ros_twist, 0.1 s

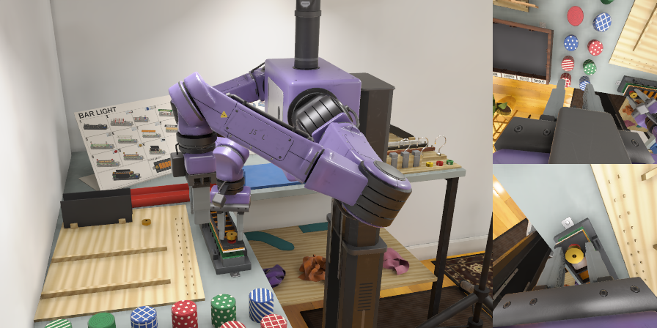R 264 131 923, 0 0 -100, 97 -23 0, 35. L 350 421 1132, 0 0 -100, 10 -99 0, 32. Base. Camera 378 1251 1540, -13 -93 -36, -99 14 -1

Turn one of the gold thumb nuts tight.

right_twist: {linear: {x: 0.000, y: 0.004, z: 0.000}, angular: {x: 0.00, y: -0.01, z: 0.42}}
right_gripper: {position: 0.035}
left_twist: {linear: {x: 0.000, y: 0.000, z: 0.000}, angular: {x: 0.00, y: 0.00, z: 0.00}}
left_gripper: {position: 0.032}
cmd_vel: {linear: {x: 0.000, y: 0.000}, angular: {z: 0.00}}
